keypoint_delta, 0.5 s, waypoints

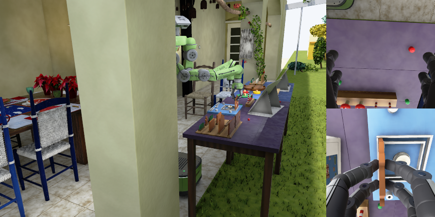R 628 530 2098, 0 100 3, -89 -1 45, 2, tips 19 -7 146, 18 11 146, -18 11 146, -18 -8 146. L 671 517 2483, 0 100 0, 47 0 88, 126, tips 18 74 147, 18 -74 147, -18 -74 147, -18 74 147. Base. Camera 1447, -1 27 96, 100 4 0

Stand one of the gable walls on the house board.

R502504503502499495494499499t500499500i500501500m500501500r500499500 L500500500500500500500500500 B500500500
